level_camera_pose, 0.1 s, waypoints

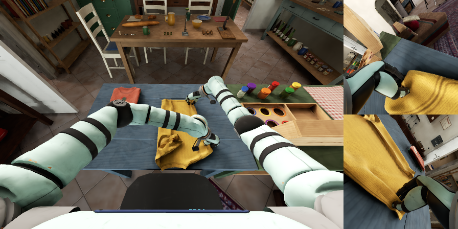R 128 579 485, -3 99 14, -100 -4 4, 8, tips 12 27 105, 18 48 106, 4 47 106. L 197 580 205, 0 100 1, -100 0 4, 14, tips 12 -26 104, 18 -53 105, 4 -52 105. Base. Head 0 50. Camera 1393, 0 83 56, 100 -1 0
R532645371497599514400496504008t500500500i500500500m500500500 L549645301500600501400500504014t500500500i500500500m500500500 B500500500 E500500

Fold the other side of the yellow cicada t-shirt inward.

R531646371496599514400496505000t501509499i500492498m500492499 L548646301500600500400500503004t500495500i500507500m500505500 E495500
